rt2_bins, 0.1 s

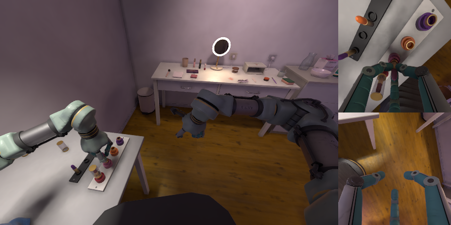R 490 -142 150, 39 7 -92, 43 -90 11, 49, tips 0 -33 146, 28 16 146, -28 17 146. L 455 231 82, 0 0 -100, 78 -63 1, 7, tips 0 11 145, 11 -6 145, -10 -6 145. Base. Camera 111 -10 586, 77 -10 -64, -13 -99 0

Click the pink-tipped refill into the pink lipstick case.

0 128 128 128 128 128 128 166 128 128 128 128 128 128 128 128 128 128 128 128 128 128 128 203 128 128 128 129 128 129 128 128 128 128 128 128
